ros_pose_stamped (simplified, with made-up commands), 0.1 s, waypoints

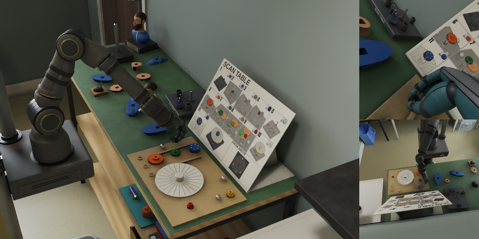R 478 -126 39, 0 0 -100, 98 18 0, 9, tips 13 29 104, 20 50 105, 5 50 105. Base. Camera -102 -1350 1037, 36 75 -56, 90 -44 0
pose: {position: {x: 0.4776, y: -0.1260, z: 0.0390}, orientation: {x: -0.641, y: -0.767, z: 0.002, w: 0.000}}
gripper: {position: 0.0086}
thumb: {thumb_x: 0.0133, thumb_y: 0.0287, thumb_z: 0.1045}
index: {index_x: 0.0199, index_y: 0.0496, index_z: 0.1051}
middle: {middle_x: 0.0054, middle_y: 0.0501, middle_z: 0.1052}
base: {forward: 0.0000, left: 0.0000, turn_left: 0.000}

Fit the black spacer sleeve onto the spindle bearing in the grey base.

pose: {position: {x: 0.4976, y: -0.1063, z: 0.0601}, orientation: {x: -0.640, y: -0.769, z: -0.002, w: -0.002}}
gripper: {position: 0.0000}
thumb: {thumb_x: 0.0136, thumb_y: 0.0382, thumb_z: 0.1016}
index: {index_x: 0.0192, index_y: 0.0457, index_z: 0.1034}
middle: {middle_x: 0.0052, middle_y: 0.0445, middle_z: 0.1027}
base: {forward: 0.0006, left: 0.0008, turn_left: 0.001}
